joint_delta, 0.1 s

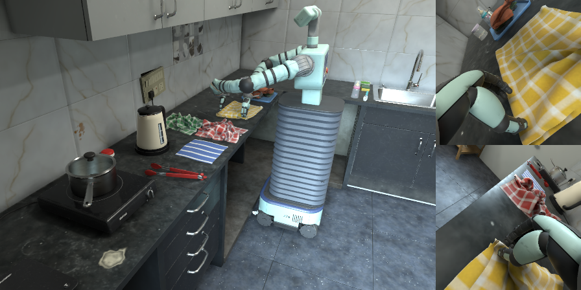R joints 75 13 -89 84 75 -43 21, 364 163 841, 0 0 -100, 11 99 0, 1, tips 13 35 103, 16 49 105, 3 48 104. L joints 61 47 -65 72 125 -64 -44, 532 154 866, 0 0 -100, -10 100 0, 48, tips 12 -9 104, 18 -69 105, 3 -69 105. Torso joints 288. Base. Camera -186 2037 1597, 33 -83 -45, -93 -38 2

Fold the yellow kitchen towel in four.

R500500500500500500500499t503526486i500481491m500492496 L488500503495499503486498t501499500i500501500m500500500 B500500500
